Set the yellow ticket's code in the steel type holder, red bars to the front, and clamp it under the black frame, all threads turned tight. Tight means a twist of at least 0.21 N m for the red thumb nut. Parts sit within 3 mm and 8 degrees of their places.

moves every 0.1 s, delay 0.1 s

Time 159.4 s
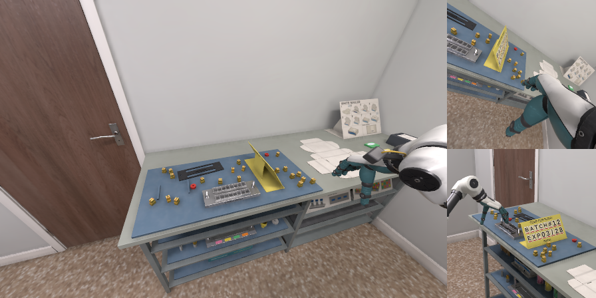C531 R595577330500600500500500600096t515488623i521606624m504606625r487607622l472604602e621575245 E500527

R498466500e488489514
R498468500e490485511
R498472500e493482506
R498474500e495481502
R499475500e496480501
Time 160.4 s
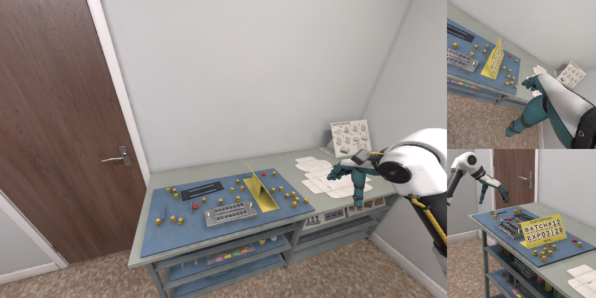C527 R595578338500600500500500600096t515488623i521606624m504606625r487607622l472604602e612588262 E500527

R498476500e500476498
R498476500e501476497
R498480500e503476494
R498486500e503481493
R499492500e503488494
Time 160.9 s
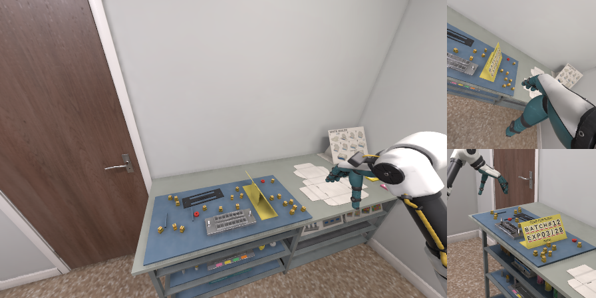C527 R595580339500600500500500600096t515488623i521606624m504606625r487607622l472604602e611590263 E500527

R499497500
hold
hold
hold
hold
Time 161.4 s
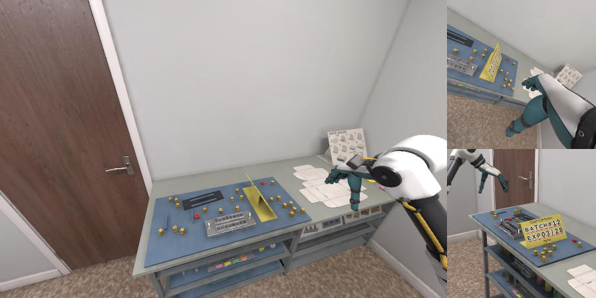C527 R595581340500600500500500600096t515488623i521606624m504606625r487607622l472604602e611590262 E500527

Rm500499500
Ri498500500m500488501r500494501l500499500
Ri496500500m500457488r500467498l502482507
Ri495500500m502442464r502438474l505451500
Rm502456454r502444453l507437475
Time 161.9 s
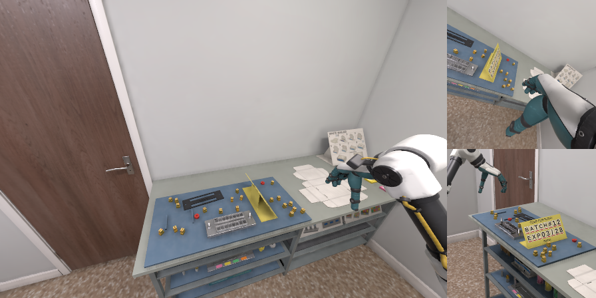C527 R595581340500600500500500600088t515488623i518605624m504576621r487585622l473594607e611590263 E500527

Ri498500500m502480465r503469452l505456455
Rl503483458
Rm500498493l500499479
Rm500499495l501500496
Rr500500498l501500498 E493504
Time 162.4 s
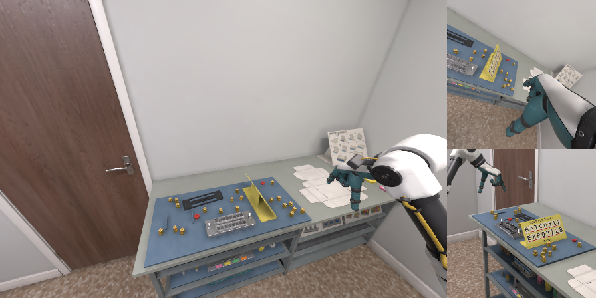C527 R595581340500600500500500600072t515488623i516605624m506544577r490540570l478538562e611590263 E500527

E472516
Rr500500498l500501498 E439535
Rr500500498 E404554
E380568
Rr500500498 E371573
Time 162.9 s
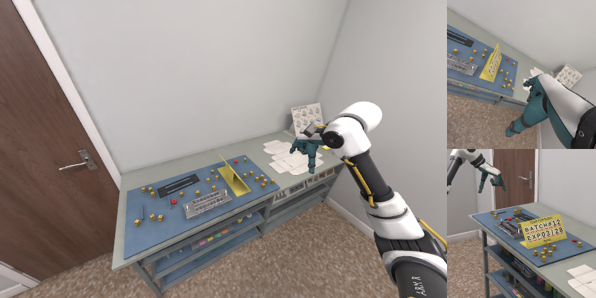C535 R562577362500600500474500597072t515488623i516605624m506543574r490540568l479539560e598587291 E485535

E380568
E406554
E442533
hold
hold
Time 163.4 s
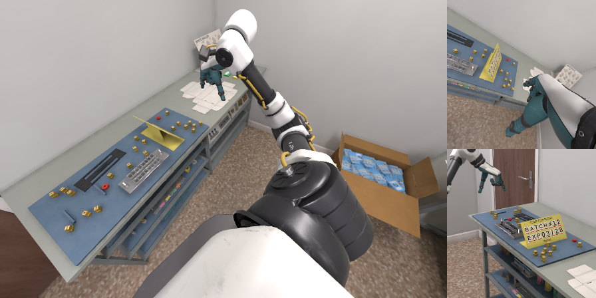C552 R487571380500600500430500571072t515488623i516605624m506543574r490540567l479539560e552580336 E455552

hold
hold
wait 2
R502502500501502499500t500506502i500494502
R506507502503504498500t500512501i500489501
R513516505504509495500i500488501
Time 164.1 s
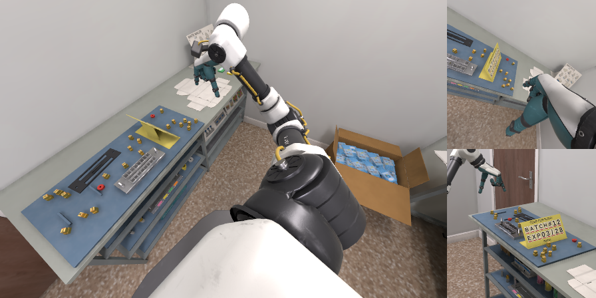C553 R484571380501600500429500571068t515490624i516602625m506543574r490540567l479539560e551580338 E454553

R521524508506513493500t500511500i500489500
R529534511506518492500t500511500i500488500
R535541515507521491500t500513500i500488500
R538545516506523491500t500512500i500489500
R539547518505524491500t500511500i500488500
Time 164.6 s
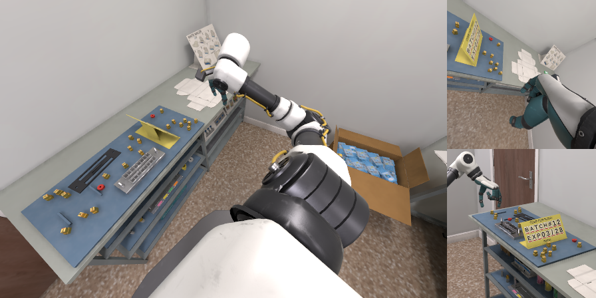C553 R497587386514599508450500587038t515510625i516582625m506543574r490540567l479539560e565578332 E454553

R539547519503524493500t500510500i500488500
R539548519501524495500t500509500i500493500
R541548519501524496500t500508500i500495500
R541548519500524498500t500502499i500494499
R542547519500524501500t501512497i501483496m500500498r500501498l500500498
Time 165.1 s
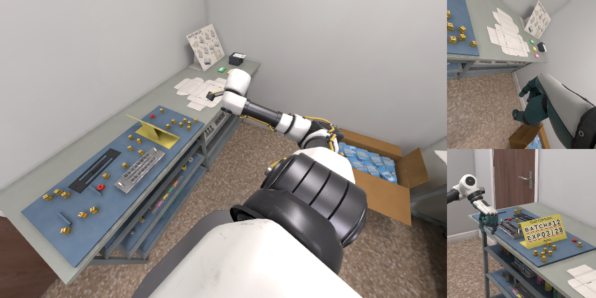C553 R518610395525597503488500599018t515524625i516570626m506543574r490540566l479539560e573581325 E454553

R542547519501524503500t500504499i500496499m500501500r500501499l500500499
R543547518502524505500t501513497i501490497m500500498r500501498l500500498
R542547518502524507500t499496502i499508502m500500502r500500501l501500501
R542546518503524509500
R541545517504523510500t499493502
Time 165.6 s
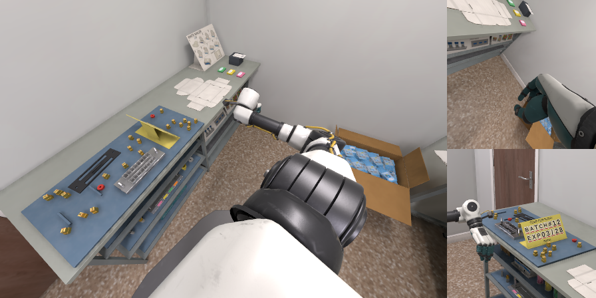C553 R538633404517598495527500596006t516531623i516561624m506543573r490540565l479539559e575586320 E454553

R537539514505520510500
R530532511505517509500
R521521507504512507500
R512513504503507504500
R506505502502503502500
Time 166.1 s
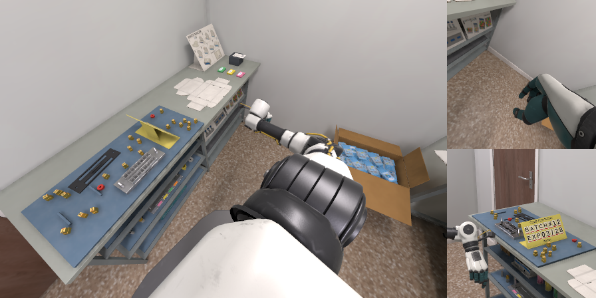C553 R552649410502600498552500585013t515527624i516566625m506543575r490540566l479539559e574590317 E454553

hold
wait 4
R498496498
hold
hold
hold
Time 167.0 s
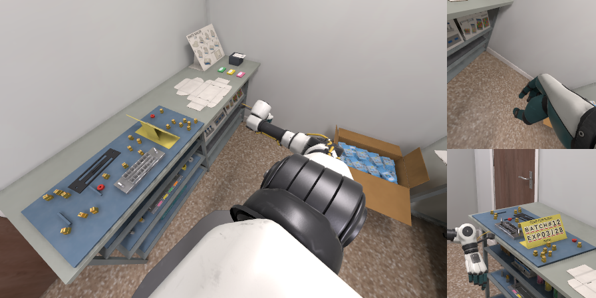C553 R553651411500600500555500584013t515527624i516566625m506543575r490540566l479539559e575590316 E454553

hold
B504502507
B513505520
B524509537
B534514552
B541517563
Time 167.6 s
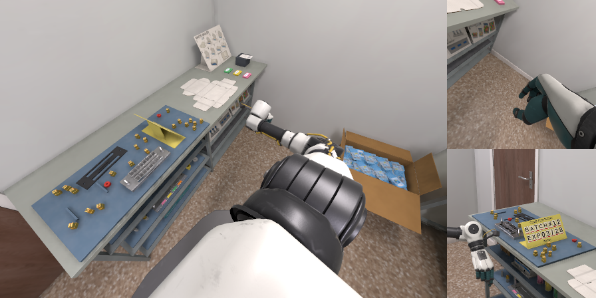C553 R552650412500600500554500584013t515527624i516566625m506543575r490540566l479539559e572590318 E454553

B545519569
B546519571
B542518567
B536516558
B528512544
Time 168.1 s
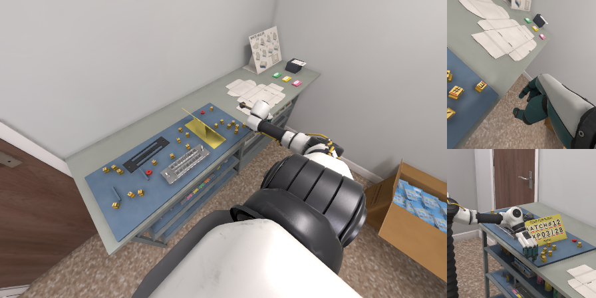C553 R553651410501600500554500584013t515527624i516566625m506543575r490540566l479539559e576590315 E454553

B518507528
B507503512
hold
hold
hold
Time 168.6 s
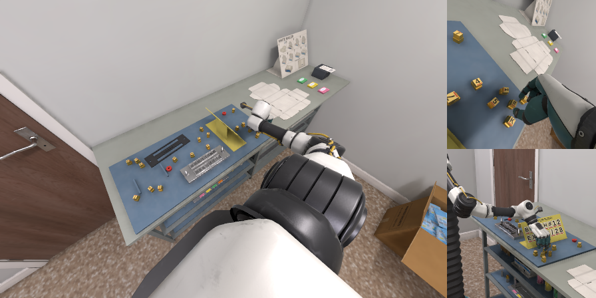C553 R554651410501600500555500584013t515527624i516566625m506543575r490540566l479539559e577589316 E454553

hold
hold
hold
hold
hold
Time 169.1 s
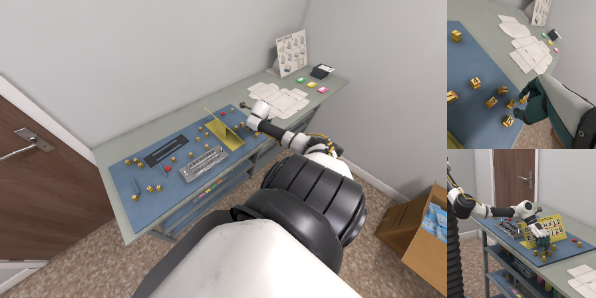C553 R553651411500600500555500584013t515527624i516566625m506543575r490540566l479539559e575590316 E454553

hold
hold
hold
hold
R498500501
R498504502
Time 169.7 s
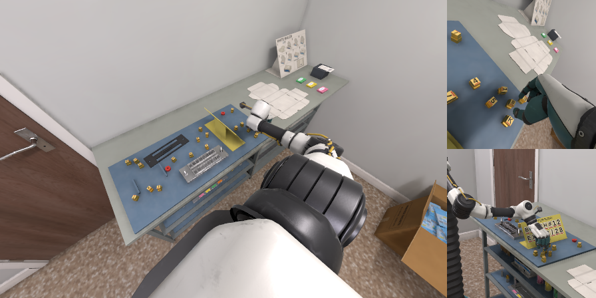C553 R553651411500600500555500584013t515527624i516566625m506543575r490540566l479539559e575590316 E454553

R498509502
R498512501t500506500i500496500
R498513500
R498512500i500496500
R499508499t500505500i500495500
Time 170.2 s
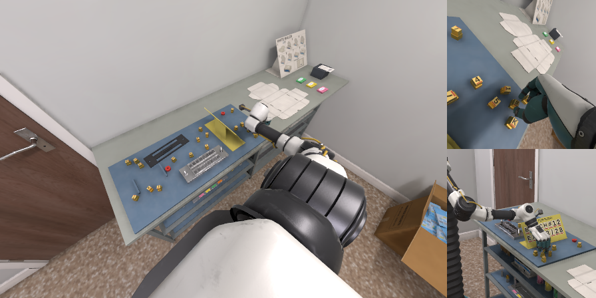C553 R552655412500600500555500584008t515530624i516564625m506543575r490540566l479539559e570595316 E454553

R500504499t500504500
R500501499t500499500
Rt500504498i500496498m500500499r500500499
Rt501510497i501491497m500500497r500500497l500500498
Rt501514496i502488496
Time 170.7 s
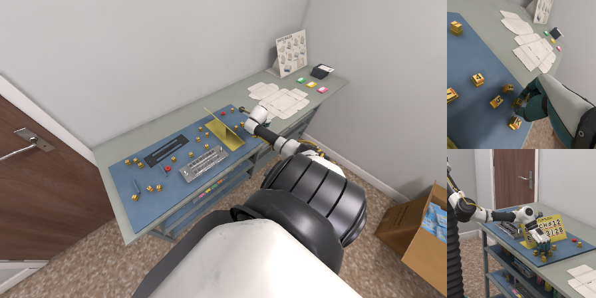C553 R553658412500600500555500584005t515532625i515561626m506543575r490540566l479539559e568597315 E454553

Rm500500497r500500497l501500497
R499498499m500500497r500500497
R498495499m500500497l501501498
R496491499500499500500m500500497r500500497l500500498
R492484498500497499500
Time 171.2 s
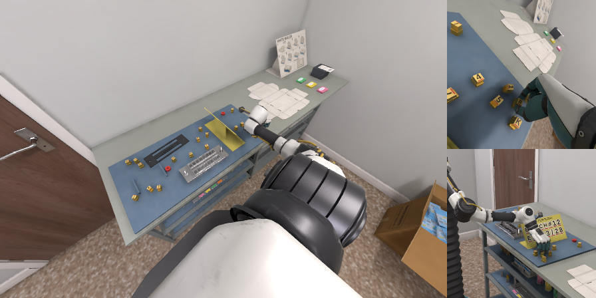C553 R552658412500600500555500584003t515534624i516560625m506544570r490540562l479539556e568597315 E454553

R487478496500495498500m500500497r500501497l500500498
R477471493499492496500
R467467490499488495500m500500497r500501497l500501498
R458465487500485493500
R453463484500482492500m500500497r500501498l500501498
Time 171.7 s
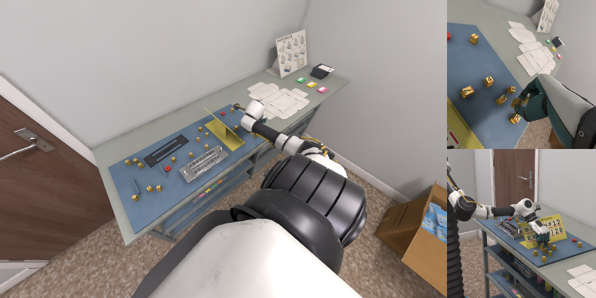C553 R544648410505600499546498589003t515534624i516560625m506544566r490541558l479540553e570594316 E454553

R452461481501482491500
R454459478502482491500
R456460476502482493500m500501499r499501499l500501499
R457463475502481494500
R456469475502480497500
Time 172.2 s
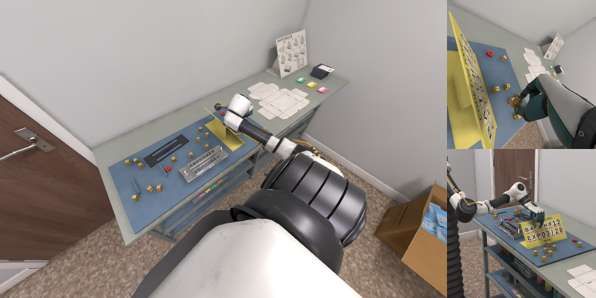C553 R524630401518598505517492598003t515534624i516560625m506544563r490542556l478541551e565599315 E454553

R455476474502479499500
R455486474501478501500
R456496473499477502500
R458509472497478503500
R461519471495478504500
